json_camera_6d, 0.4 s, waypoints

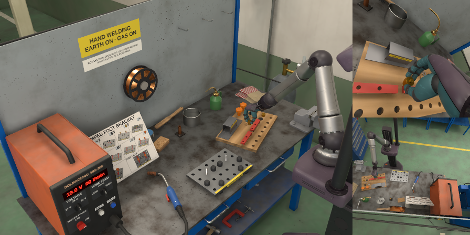R 423 19 2079, 3 80 59, -59 -47 66, 15, tips 15 32 123, 23 62 125, 6 63 125, -10 43 56, -22 41 51. Base. Camera 1332, -5 -82 -57
{"arm": {"position": [0.423, 0.019, 2.079], "rotation": [-0.810, 0.365, -0.459, -0.586, -0.470, 0.661], "gripper": 0.015, "thumb": [0.015, 0.032, 0.123], "index": [0.023, 0.062, 0.125], "middle": [0.006, 0.063, 0.125], "ring": [-0.010, 0.043, 0.056], "little": [-0.022, 0.041, 0.051]}, "base": [0.000, 0.000, 0.000]}

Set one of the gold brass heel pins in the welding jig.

{"arm": {"position": [0.311, 0.086, 1.991], "rotation": [-0.655, 0.449, -0.608, -0.756, -0.375, 0.537], "gripper": 0.001, "thumb": [0.017, 0.053, 0.115], "index": [0.021, 0.051, 0.122], "middle": [0.005, 0.052, 0.120], "ring": [-0.010, 0.043, 0.056], "little": [-0.021, 0.041, 0.052]}, "base": [0.000, 0.000, 0.000]}
